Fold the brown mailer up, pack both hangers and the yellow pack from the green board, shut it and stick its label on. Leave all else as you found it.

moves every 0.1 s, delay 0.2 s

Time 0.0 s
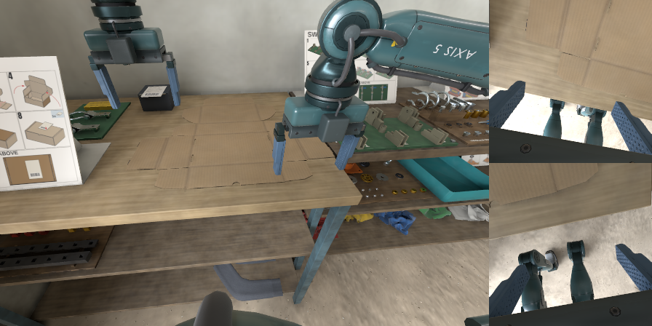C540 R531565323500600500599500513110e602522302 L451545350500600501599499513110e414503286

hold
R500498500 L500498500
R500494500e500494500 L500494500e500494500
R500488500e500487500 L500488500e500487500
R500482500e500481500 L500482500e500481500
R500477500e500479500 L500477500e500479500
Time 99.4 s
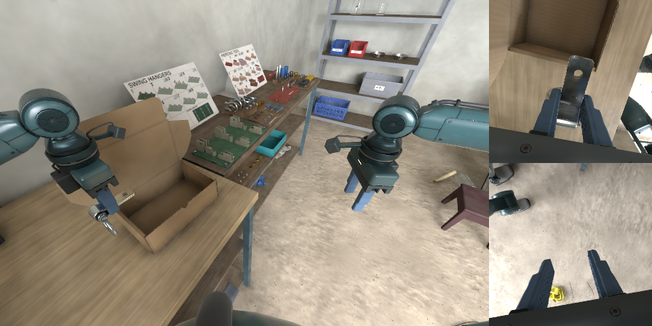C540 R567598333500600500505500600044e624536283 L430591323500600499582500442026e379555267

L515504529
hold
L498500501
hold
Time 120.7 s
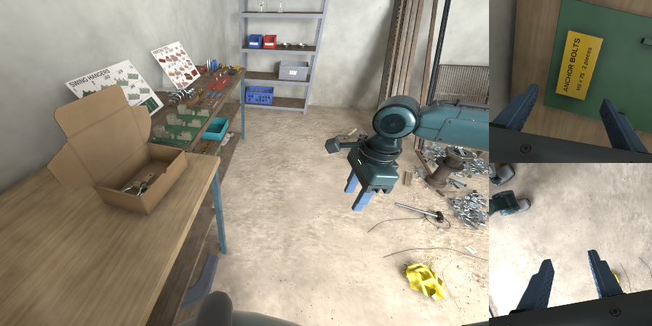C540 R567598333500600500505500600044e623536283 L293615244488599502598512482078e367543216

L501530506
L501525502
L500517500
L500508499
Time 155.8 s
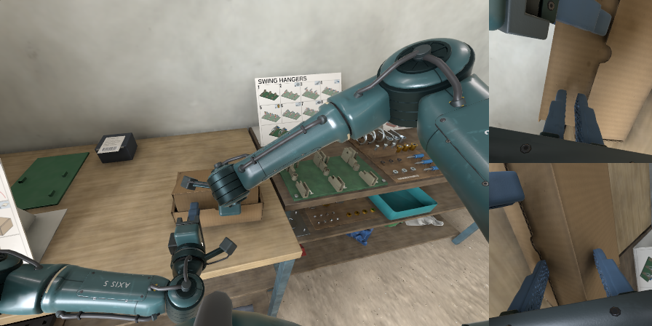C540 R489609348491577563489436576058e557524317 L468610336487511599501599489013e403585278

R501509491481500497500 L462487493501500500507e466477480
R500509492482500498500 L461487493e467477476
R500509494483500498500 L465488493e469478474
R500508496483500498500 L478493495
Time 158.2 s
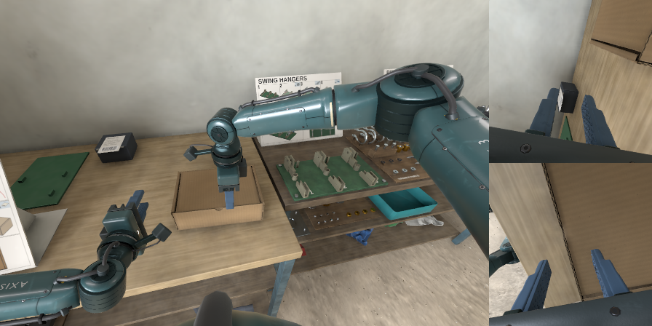C540 R491607343499600500487500599053e560530318 L433602338483517597503598483031e377565259

R505487504 L459503529493497499500e495484496
L460504528493496498500
L460504528494496498500
L460503529494497499500
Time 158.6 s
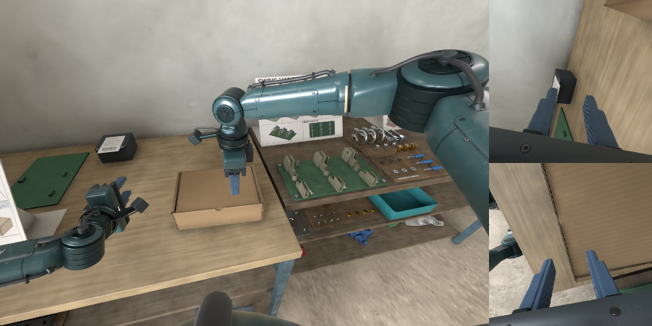C540 R495599345499600500487500599040e563527317 L415603351479527594506596473034e374558256

L461503529493497499500
L460503529493496499503
L461504528493496499500
L463503526494497499500e505490514
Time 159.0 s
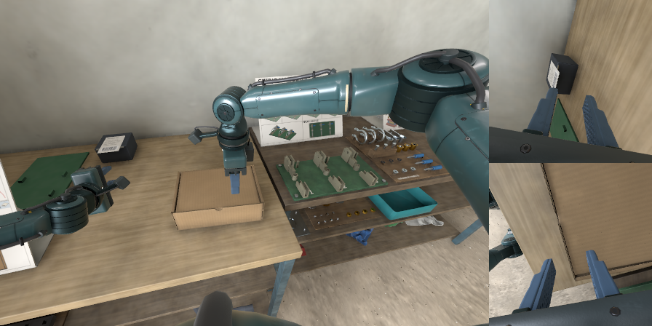C540 R495599345499600500487500599040e563527317 L398605363475537590510593465034e373555257

L478502516496498499500e504493510
L492500506
hold
hold
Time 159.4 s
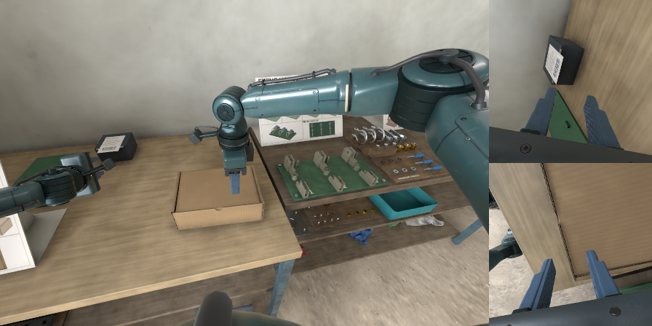C540 R495599345500600500487500599040e563526317 L384605373472544585514590458037e375552261

hold
hold
L501500499
hold
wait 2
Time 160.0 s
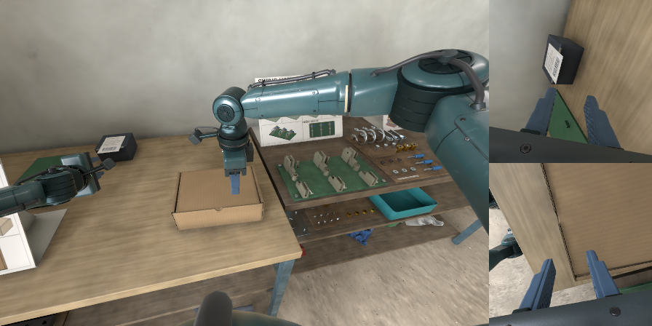C540 R495599345499600500487500599040e563527317 L384606373472544585514590458037e375553262

B501502499
B505508496
L500501500 B510517492
B514525488
B516529486
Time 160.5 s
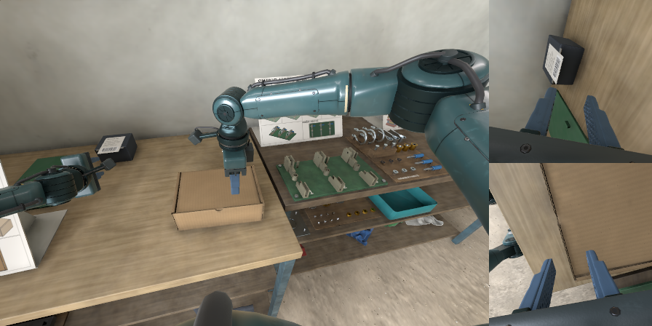C540 R494599346499600500487500599040e562527318 L384606373472544585514590458037e375553262

B517529486
B515526487
B512521490
B508514493
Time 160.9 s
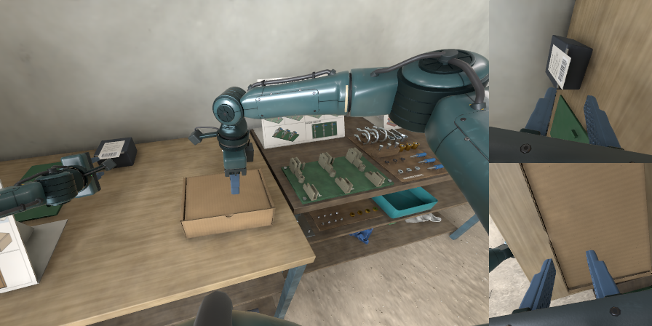C540 R495599345499600500487500599040e563527317 L384606373472544585514590458037e375553262

hold
hold
hold
hold
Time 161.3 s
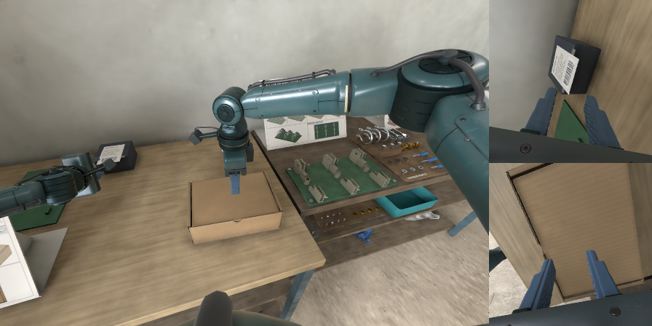C540 R495599345500600500487500599040e563527317 L384606373472545585514590458037e376553261

hold
hold
hold
L497506507506500502500
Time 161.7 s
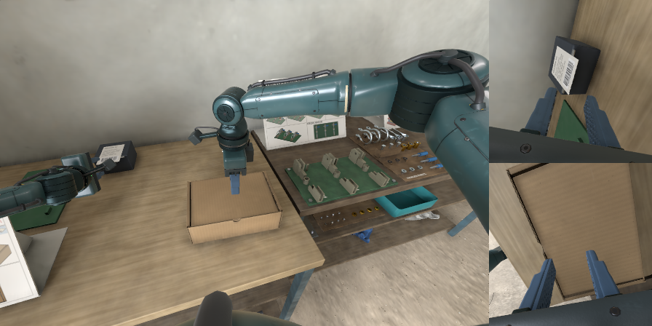C540 R495599345499600500487500599040e563527317 L384606373472544585514590458037e375553262

L494512514512500504497
L493517517515500504500
L493516517515500504500
L493516516515500505500
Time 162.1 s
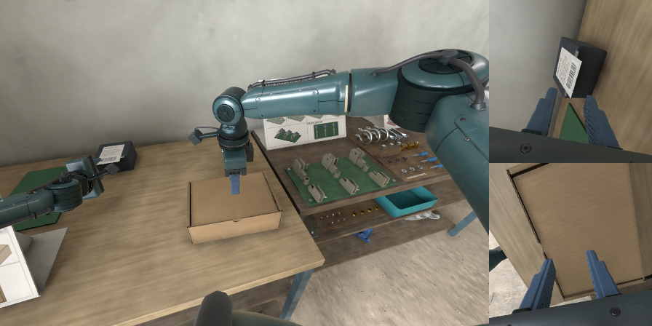C540 R495599345499600500487500599040e563527317 L382609377470534589510594468034e377557263

L493514517515500505497
L492513524512501504500
L490510531508501502491
L491507529504500501500
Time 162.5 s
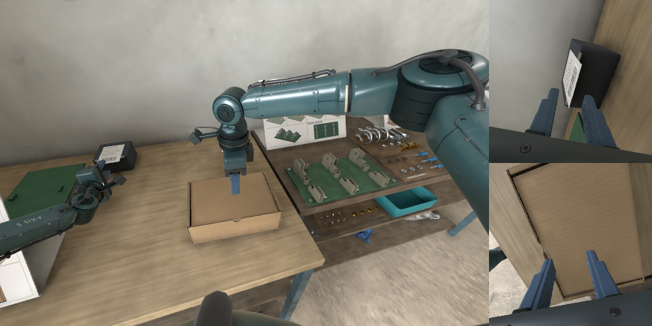C540 R495599345499600500487500599040e563527317 L379616384469512594504599488031e384570268

L494503520
L496500511
hold
hold
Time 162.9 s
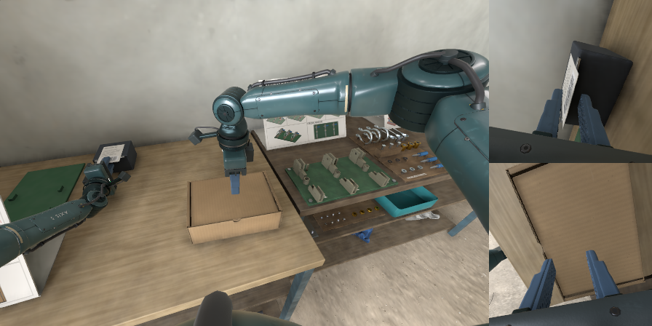C540 R495599345499600500487500599040e563527317 L376618395469507595502600493022e395577277

L501499500500500500478
hold
L500500500
hold
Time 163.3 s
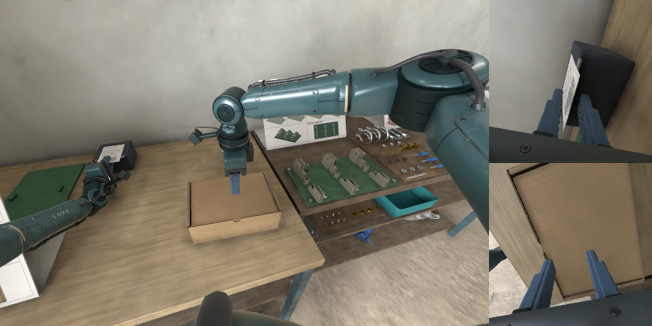C540 R495599345499600500487500599040e563527317 L376618395469507595502600493016e396577278

hold
L500502500
hold
hold
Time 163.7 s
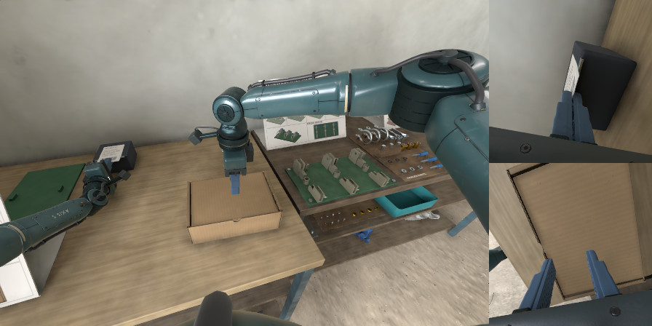C540 R495599345499600500487500599040e563527317 L375618395469507595502600494000e396577278

R500499504500507501500 L500496500
R500499508501515501497 L500489500
R500498509501519501500 L500479499e486486495
R500498509501518501500 L501473496
R500498509501518502500 L503468491499500500500
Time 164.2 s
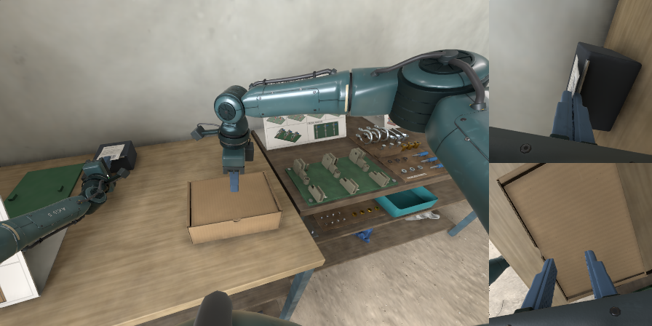C540 R495599347498600501501499600037e563527317 L375614395469507595502600493000e394576277

R500498509501518502500 L508467485498500499500
R500498509501518501500e498496499 L524477481
R499498509501518501500e497495499 L542491479499501500500
R499498510502518501500 L551500480
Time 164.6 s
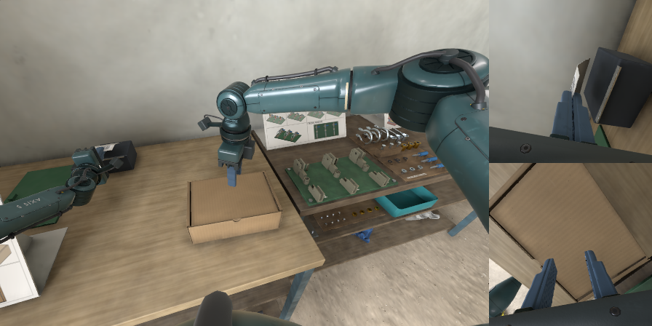C540 R495598351496600503528498596037e563526317 L378601390469509595503600492000e385567272

R500498510501518502497 L551501480499501500500
R500498509501518502500 L552501480e503503503
R500499509501518501500 L551499480e505502506
R500498509501518501500 L552499480500501500500e508506508
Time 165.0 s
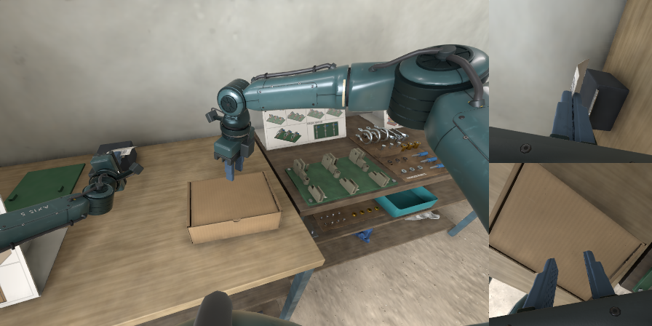C540 R494597355495600506553498585034e562525317 L400601381470511595503599490000e383566268

R500498509501518502500 L553500480e510507510
R500498509501518502500 L551500480499501500500
R500498509501518501497 L552499480
R500498509501518501500 L552500480499501499500
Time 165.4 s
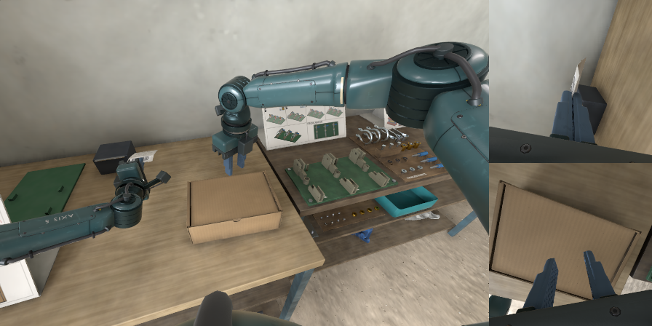C540 R495596359495600508573498568034e561525317 L422601373472511595503599489000e386568272

R500498509501518501500 L551500480
R500498509501518501500e495495499 L552500480e524513517
R500498509502518501500 L552499479499501500500e529512518
R500498509502518502500 L551499480e531513517
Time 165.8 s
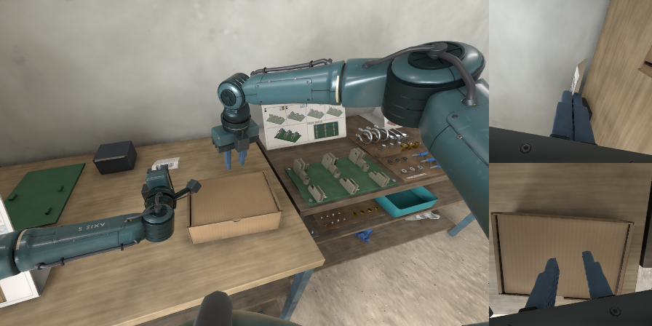C540 R494595363496599511589499546031e559525317 L444600364473513595503599488000e393574277

R500499509501517502500 L552500479499501500500e535515516
R500499506500511501500 L552500480e538515515
L552500479499501499500e540513514
L551500479
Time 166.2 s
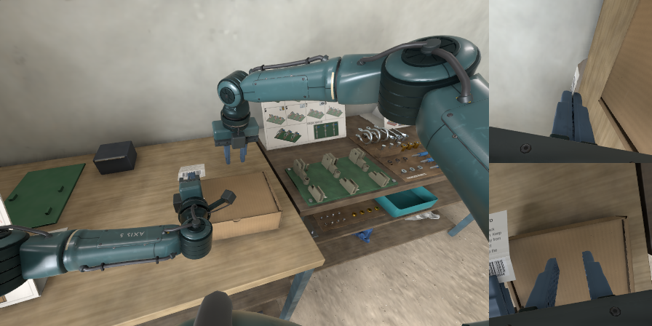C540 R494595367497599514597500522031e557523317 L466600356474514596503599487000e406580285

L552499480
L551499480499501500500
L547499481
L530500488
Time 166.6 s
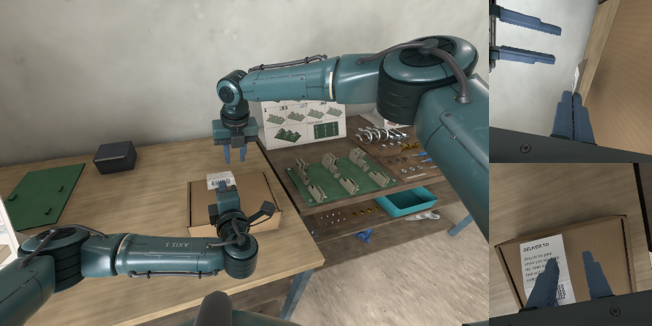C540 R494595367497599514598500521031e556523317 L488600347475515596504599486000e425585290

L511500496
L500500500
hold
hold
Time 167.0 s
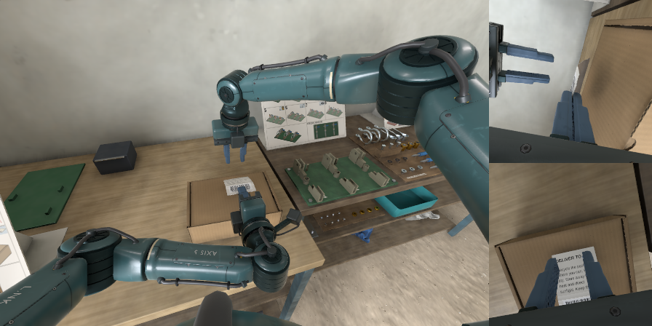C540 R494595367497599514598500521031e556523317 L499600343476516596504599485000e437588290

hold
hold
L500499501
hold
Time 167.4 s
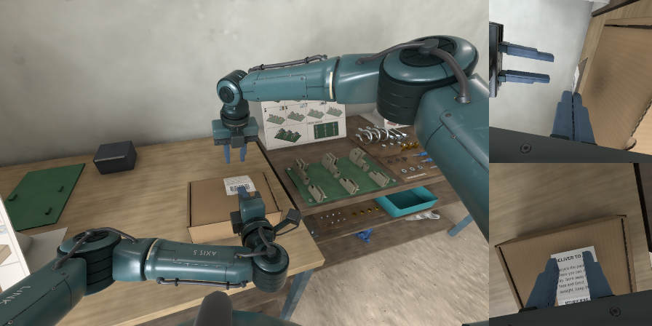C540 R494595367497599514598500521031e556523317 L498600343476516596504599485000e437588290

hold
hold
R500505500 L499505501499500500500e500498501
R501511499 L499510502498500500500
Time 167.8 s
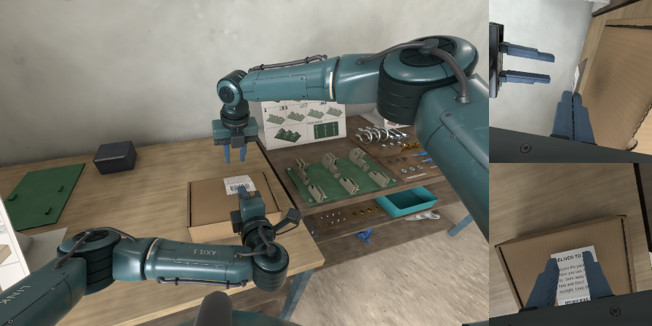C540 R494595367497599514598500521031e556523317 L498600343476516596504599485000e437588290

R501520497 L499515502
R501526496499500500500 L500518500
R501528495 L501517499
R501528495 L501515498
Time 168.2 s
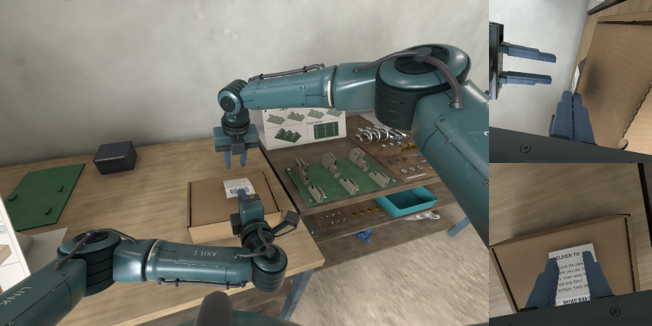C540 R495601366497599514598500521031e556525317 L498605344476517595504599483000e437589290

R501525496 L500511498
R501521498 L500509498
R500517500499500500500e495507501
R500514500
